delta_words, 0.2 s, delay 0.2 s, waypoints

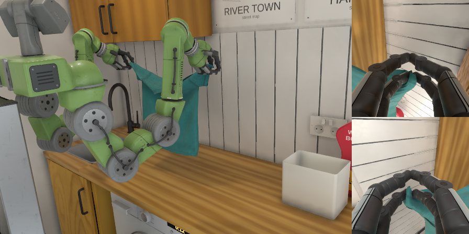R 130 148 1191, 53 54 66, -40 84 -36, 0, tips 18 -4 147, 18 6 148, -18 10 147, -18 -7 149. L -236 150 1541, 64 54 55, 35 -84 42, 0, tips 18 3 147, 18 -6 149, -18 -5 148, -18 10 148. Base. Camera 1567, -2 27 96, 100 8 0

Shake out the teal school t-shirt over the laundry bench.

R left 10 down 55 near 8 tipaway 0t500527483i500461473m500463477r500540473 L left 9 down 54 near 9 tipaway 0 open 1t500473483i500540472m500537474r500462475 B500500500
